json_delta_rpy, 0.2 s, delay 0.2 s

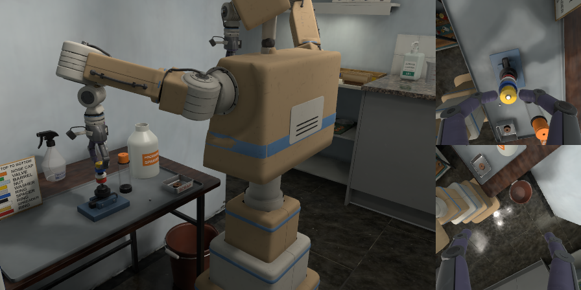R 355 -255 401, 0 0 -100, 79 -61 0, 126, tips 0 -74 146, 0 74 147. L 434 310 161, 0 0 -100, 98 -18 0, 32, tips 0 25 130, 0 -25 131. Base. Camera -536 884 645, 60 -72 -35, -76 -64 2

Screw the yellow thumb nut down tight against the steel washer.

{"left": {"position": {"x": 0.6, "y": 0.1, "z": 0.1}, "rotation": {"roll": 0.0, "pitch": 0.0, "yaw": 24.7}}}
